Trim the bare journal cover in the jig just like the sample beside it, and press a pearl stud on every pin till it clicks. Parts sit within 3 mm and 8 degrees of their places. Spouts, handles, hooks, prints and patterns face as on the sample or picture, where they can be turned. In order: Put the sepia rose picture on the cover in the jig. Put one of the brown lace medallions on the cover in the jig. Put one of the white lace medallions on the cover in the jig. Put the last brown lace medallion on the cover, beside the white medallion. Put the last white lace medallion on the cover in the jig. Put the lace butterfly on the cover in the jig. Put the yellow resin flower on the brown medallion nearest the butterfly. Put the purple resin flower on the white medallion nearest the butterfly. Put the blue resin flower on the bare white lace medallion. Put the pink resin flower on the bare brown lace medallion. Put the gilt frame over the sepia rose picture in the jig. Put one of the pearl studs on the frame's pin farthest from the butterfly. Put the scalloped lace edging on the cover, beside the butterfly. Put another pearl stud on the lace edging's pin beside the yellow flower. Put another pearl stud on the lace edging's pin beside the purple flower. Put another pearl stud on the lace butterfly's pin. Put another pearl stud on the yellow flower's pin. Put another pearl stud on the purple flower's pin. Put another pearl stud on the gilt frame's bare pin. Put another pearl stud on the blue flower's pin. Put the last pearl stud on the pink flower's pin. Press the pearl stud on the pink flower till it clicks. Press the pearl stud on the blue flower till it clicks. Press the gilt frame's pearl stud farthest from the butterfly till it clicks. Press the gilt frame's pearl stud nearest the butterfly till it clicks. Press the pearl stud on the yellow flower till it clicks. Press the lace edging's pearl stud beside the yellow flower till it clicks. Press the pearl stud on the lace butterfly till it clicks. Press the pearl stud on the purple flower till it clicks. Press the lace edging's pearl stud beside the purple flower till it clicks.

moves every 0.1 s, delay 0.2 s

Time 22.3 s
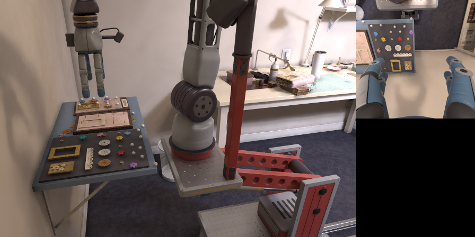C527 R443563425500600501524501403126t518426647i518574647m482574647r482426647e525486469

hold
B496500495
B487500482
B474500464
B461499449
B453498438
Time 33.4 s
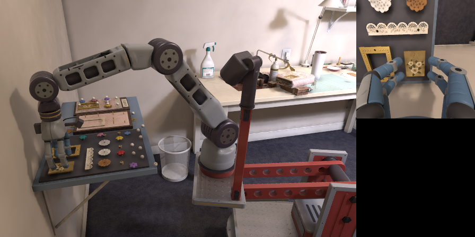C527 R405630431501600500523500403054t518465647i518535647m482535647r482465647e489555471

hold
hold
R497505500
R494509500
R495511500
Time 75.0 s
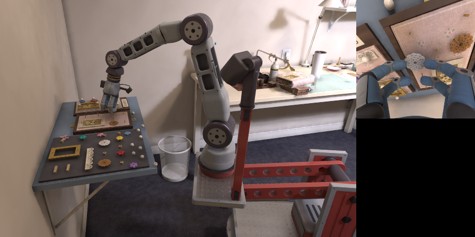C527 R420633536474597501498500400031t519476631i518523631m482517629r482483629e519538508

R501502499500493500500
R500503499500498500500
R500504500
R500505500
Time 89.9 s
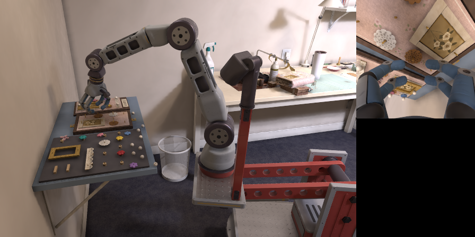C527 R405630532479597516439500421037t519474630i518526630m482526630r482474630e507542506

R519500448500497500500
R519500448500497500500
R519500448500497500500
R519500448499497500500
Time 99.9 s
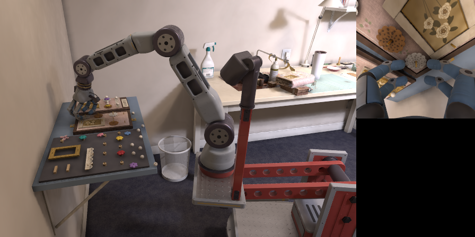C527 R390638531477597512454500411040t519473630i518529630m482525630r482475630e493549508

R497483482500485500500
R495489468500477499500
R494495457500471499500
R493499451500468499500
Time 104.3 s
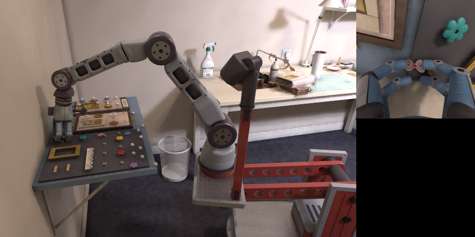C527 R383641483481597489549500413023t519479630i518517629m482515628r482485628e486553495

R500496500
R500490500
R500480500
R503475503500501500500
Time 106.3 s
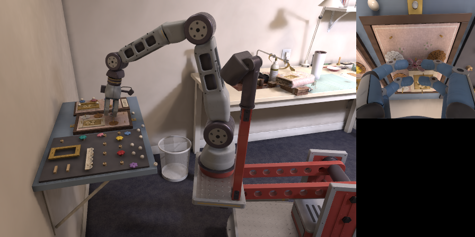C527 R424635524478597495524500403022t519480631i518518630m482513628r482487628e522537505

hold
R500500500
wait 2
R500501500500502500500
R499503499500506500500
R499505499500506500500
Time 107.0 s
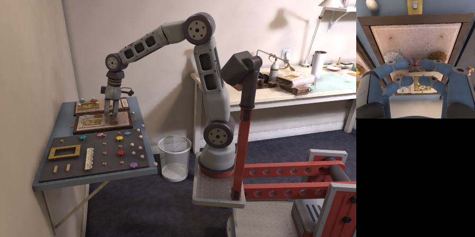C527 R424635524479598495523500403022t519480631i518518630m482513628r482487628e522537505

R499506500
R500505500
R500505500
R500505500
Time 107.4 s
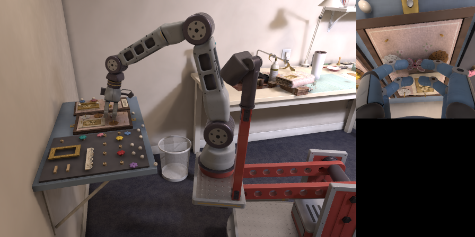C527 R424637524478598496517500402022t519480631i518518630m482513628r482487628e521537505

R500505500
R500504500
R500500500
hold
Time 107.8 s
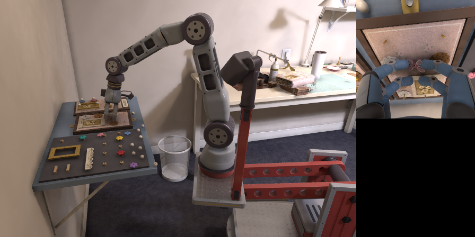C527 R424639524478598496517500402021t519480631i518517630m482513628r482487628e520537505

hold
hold
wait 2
Rt500503498i500498500m500501501r500499501
R500500499m500502501r500498501
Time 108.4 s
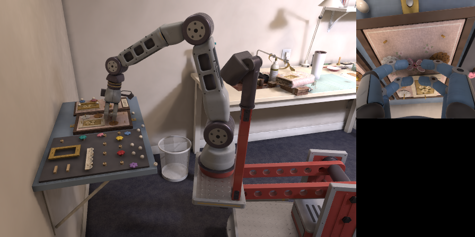C527 R424638524478598496517500402022t519480631i518517630m482513628r482487628e520537505

hold
R500502499
R500504499
R500500500t499504498m500499500r500501500
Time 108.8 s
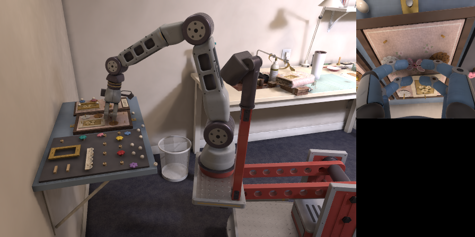C527 R424638524478598496518500402022t519479631i518517630m482514629r482486629e520537505

hold
hold
hold
hold
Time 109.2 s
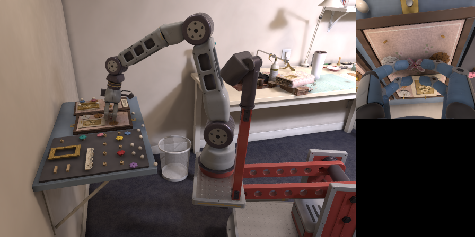C527 R424638524478598496518500402022t518480631i518517631m482514629r482486629e520537505

hold
R500500499
R500499499t500501499i500499500
Rt500499500i500501500
Rm500501500r500499500
Rt500499500i500502500m500502500r500498500
Rt500499500
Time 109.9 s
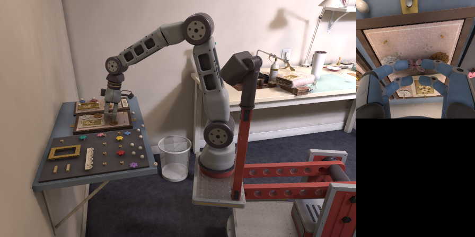C527 R424638524478598496518500402023t518479631i518517631m482513629r482487629e521537505

Rt500497500i500504500m500503500r500497500
Rt500495499i500508500m500507500r500493500
R500499500t500498500i500509501m500508501r500492501
R500498500i500510501
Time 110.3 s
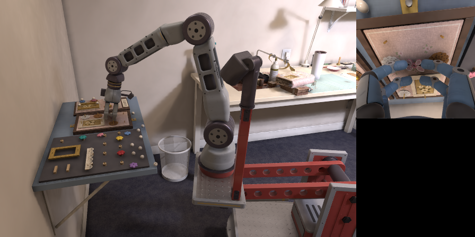C527 R424638524478598496518500402025t518477631i518518630m482515629r482485629e521537505

R500492499
R500487497i500507501r500498501
R504484488i500500501
R508485477500499500500i500497500
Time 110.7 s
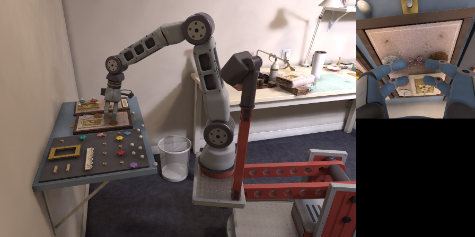C527 R424637524478598496518500402035t518475631i518526630m482523630r482477630e521537505

R513490462500498499500t501501500i500496500
R516497451500498499500
R518500446500498499500i500498500
R518500447500498499500
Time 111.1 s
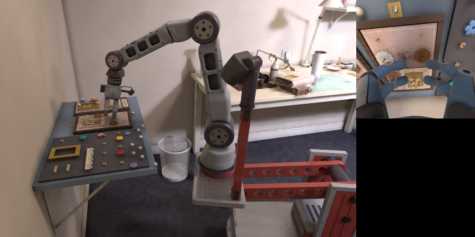C527 R427631514479598496519500402035t518475631i518526631m482523630r482476631e527536502

R517500449500497498500
R516501452
R513502461499498499500
R510503471
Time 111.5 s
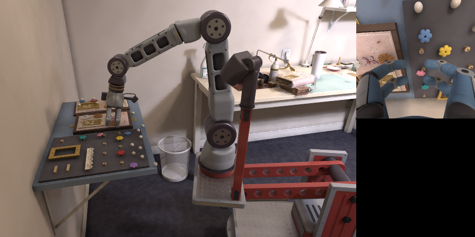C527 R434631492480598496522501402032t519476631i518524631m482523630r482476631e534535498

R506504483
R503504492
R501503497500499499500
R500501499
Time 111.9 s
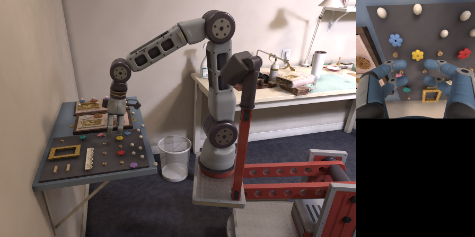C527 R438632479481598496523500403032t519476631i518524631m482523630r482476631e536535497

R499500500500500500500
hold
hold
hold
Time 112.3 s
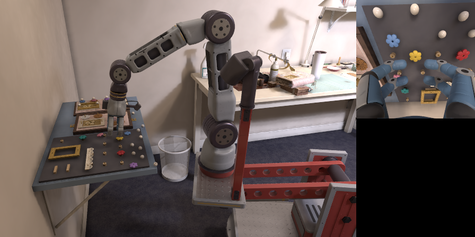C527 R438633478481598496524500403032t519476631i518524631m482523630r482476631e536535497

R500505500
R501510500
R501512500
R500510500
R500507500
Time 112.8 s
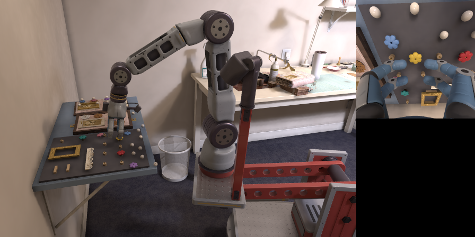C527 R438635478481598495524500403032t519476631i518524631m482523630r482476631e535535496

R500505500
R500503500
R500503500
hold
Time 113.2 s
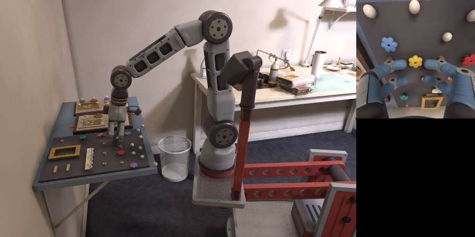C527 R438638478481598495524500403032t519476631i518524631m482523630r482476631e533535496

hold
hold
Rt500503500i500496500m500497501r500504500
R500501500t500507500i500493500m500494501r500507500
Rt500510500i500490500m500491501r500510500
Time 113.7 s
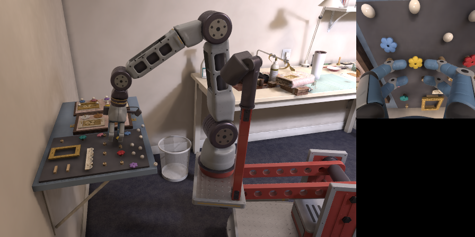C527 R438639478481598495524500403032t519476631i518524631m482523630r482476631e533535496

Rt500509500i500495500m500495500r500505500
Rt500497499i500500499m500494499r500505500
Rt500498498i500495498m500498499r500502499
Rt500501497i500491496m500495497r500504497
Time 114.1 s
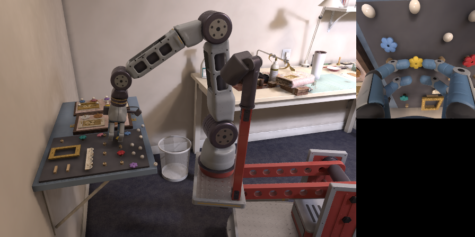C527 R438639478481598495524500403022t519482632i518520632m482516631r482485631e533535496

Ri500493497
Rt500505498i500493497m500496498r500504498
Ri500493498
R500496501r500502500
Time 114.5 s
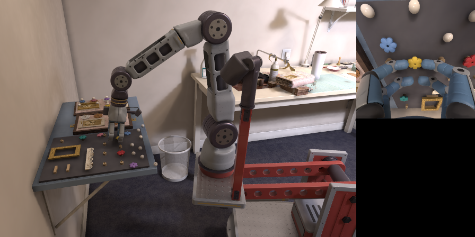C527 R438639478482598495524500403023t519480630i518518631m482511628r482488628e533535496

R499491501i500492497m500498500r500502500
R498483503t499505498i500490496
R497479508t499506498i500489495m500497499r500502499
R492483521t500506497r500503499
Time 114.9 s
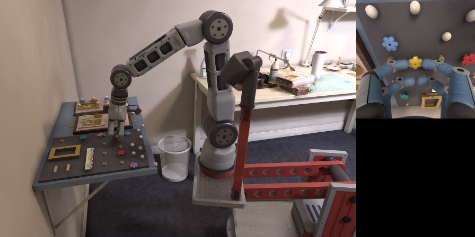C527 R438636478482598496524500403022t519481631i518519632m482509628r482491628e534535496

R486491535t500507496i500488494m500497498r500503498
R483497543
R482500545
R483501544
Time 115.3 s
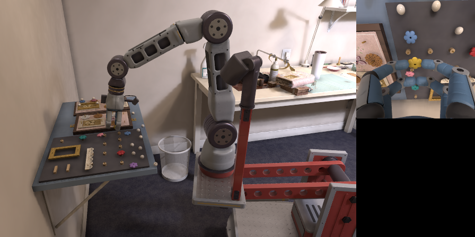C527 R434630489482598495524500403022t518480631i518518631m482507627r482493627e534535497

R484501541
R487503534
R490506525
R495506514
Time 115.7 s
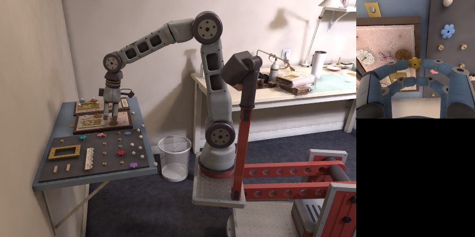C527 R428631507482598495524499403022t518480631i518518631m482507627r482493627e528536500

R498505506
R499503501
hold
hold
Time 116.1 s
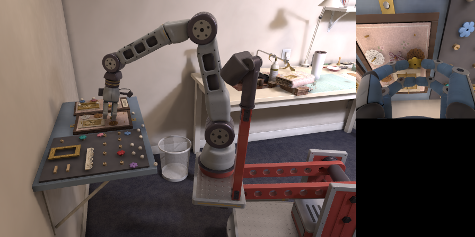C527 R426633512482598495524500403022t518480631i518518631m482507627r482493627e524536502

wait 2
R500501499500501500500
R500502498500504500500
R500503498500504500500
R500504499
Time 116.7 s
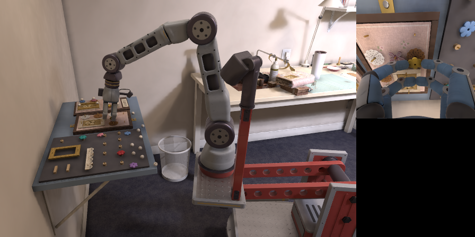C527 R426633512482598496523500403022t518480631i518518631m482507627r482493627e524536502

R500504500500501500500
R500505501
R500505500
R500506500t500506497i499488494r500501500
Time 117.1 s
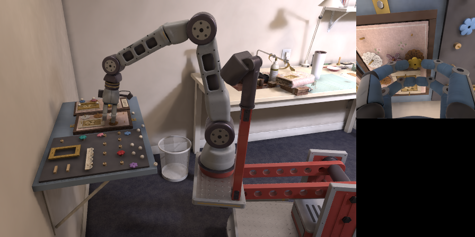C527 R425635511481598496520500402022t518480631i518518631m482507627r482493627e523537502

R500505500i499488494
R500506500i499488494
R500505500i499488494
R500505500i498488494
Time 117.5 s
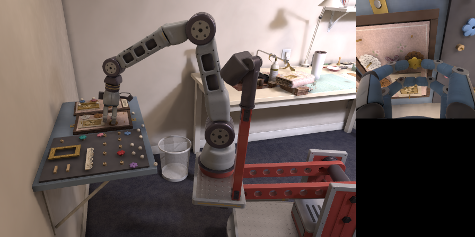C527 R426637512482598496519500402022t518480631i518518631m482507627r482493627e523537502

R500504500i498489494
Ri498489494
R500500500i498489494
Ri498489495
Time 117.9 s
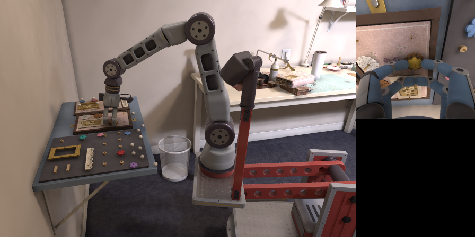C527 R426639512481598496519500402022t518480631i518518631m482507627r482493627e522537502

Ri498489495
Ri498489495
Ri498489495
Ri498489495
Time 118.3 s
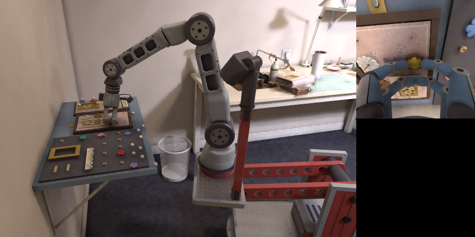C527 R426638512481598496519500402022t518480631i518518631m482507627r482493627e522537502

R500500500t500504498i499494497m500499499
R500499500t500501500i500499500m500499500r500501500
Rt500499500i500501500m500501500r500499500
hold
Rt500498500i500501500m500502500r500498500
Ri500502500r500498500
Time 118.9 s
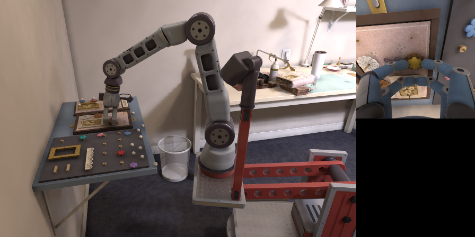C527 R426638512481598496519500402023t518479631i518518631m482507627r482493627e522537502

Rt500497500i500505500m500510502r500490502
Rt500495500i500508500m500514503r500486503
Rt500497500i500506500m500513503r500487503
R500499500t501500500i500503500m500509502
R500495500i500499500r500496501
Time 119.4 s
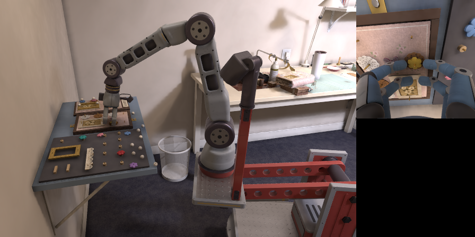C527 R426638512481598496519500402031t518476631i518523631m482516629r482484629e522537502

R500490500t500501499
R502486496500499501500
R506485486500496500500r500499500
R512487474500494500500
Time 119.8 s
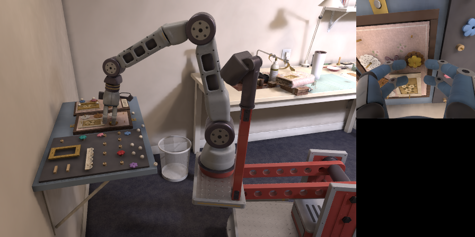C527 R426636512481598496519500402034t519475631i518525631m482524631r482476631e523537502

R517493463500492500500
R521497456500490500500
R521500453500490500500
R521500453499490500500
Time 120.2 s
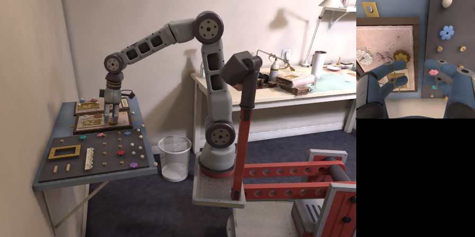C527 R430631502481598495527500404033t518475630i518524631m482524631r482476631e530535499

R521500453499490499500
R521500453499490499500
R521500453500490500500
R522500453500490500500
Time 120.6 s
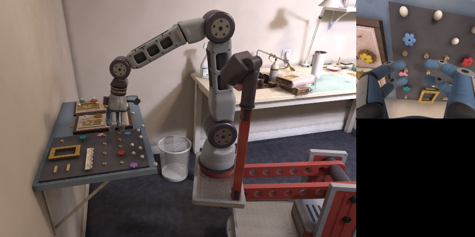C527 R439631481482598492541500409033t518475630i518524631m482524631r482476631e537534497

R522500453499490500500
R521500453499490500500
R521500453499490499500
R520500454499490499500
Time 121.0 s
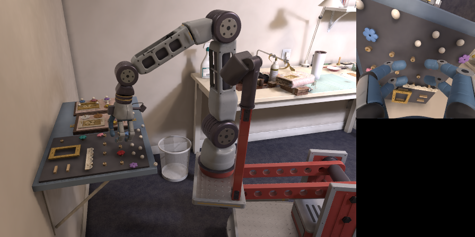C527 R448631461483598490554501416033t518475630i518524631m482524631r482476631e541534497

R519500457499490500500
R517503462499492500500
R513507471500494499500
R509509481500495499500
